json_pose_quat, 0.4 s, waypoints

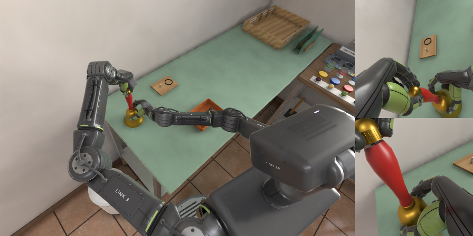R 645 139 61, 40 69 -60, 87 -49 1, 56, tips 15 9 125, 24 78 125, 6 82 125, -10 42 56, -22 42 51. L 639 140 215, 0 1 -100, -65 76 0, 16, tips 17 -33 124, 22 -63 125, 4 -65 125, -13 -58 121, -28 -60 109. Base. Camera 56 288 855, 47 -34 -82, -51 -86 7
{"right": {"position": [0.645, 0.139, 0.061], "rotation": [0.221, -0.773, -0.453, -0.386], "gripper": 0.056, "thumb": [0.015, 0.009, 0.125], "index": [0.024, 0.078, 0.125], "middle": [0.006, 0.082, 0.125], "ring": [-0.010, 0.042, 0.056], "little": [-0.022, 0.042, 0.051]}, "left": {"position": [0.639, 0.140, 0.215], "rotation": [0.003, -0.346, 0.938, 0.003], "gripper": 0.016, "thumb": [0.017, -0.033, 0.124], "index": [0.022, -0.063, 0.125], "middle": [0.004, -0.065, 0.125], "ring": [-0.013, -0.058, 0.121], "little": [-0.028, -0.060, 0.109]}, "base": [0.000, 0.000, 0.000]}

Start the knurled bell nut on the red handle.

{"right": {"position": [0.644, 0.139, 0.061], "rotation": [0.221, -0.772, -0.454, -0.386], "gripper": 0.041, "thumb": [0.014, 0.031, 0.122], "index": [0.023, 0.067, 0.124], "middle": [0.006, 0.072, 0.123]}, "left": {"position": [0.639, 0.141, 0.215], "rotation": [0.004, -0.209, 0.978, 0.000], "gripper": 0.014, "thumb": [0.017, -0.032, 0.124], "index": [0.022, -0.064, 0.125], "middle": [0.004, -0.066, 0.125], "ring": [-0.013, -0.059, 0.121], "little": [-0.028, -0.061, 0.109]}}
